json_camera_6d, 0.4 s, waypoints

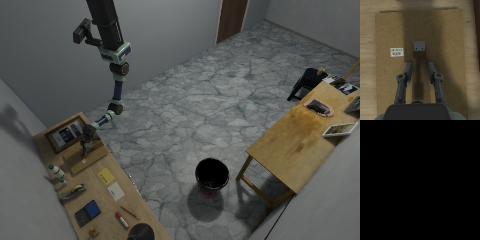R -769 259 1593, -36 79 50, -64 -60 47, 37. Base. Camera 2248, -1 -62 -79
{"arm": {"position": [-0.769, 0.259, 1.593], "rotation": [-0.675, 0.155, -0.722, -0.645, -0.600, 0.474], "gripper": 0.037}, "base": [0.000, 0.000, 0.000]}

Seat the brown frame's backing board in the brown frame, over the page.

{"arm": {"position": [-0.785, 0.243, 1.550], "rotation": [-0.763, 0.473, -0.441, -0.646, -0.600, 0.473], "gripper": 0.024}, "base": [0.000, 0.000, 0.000]}
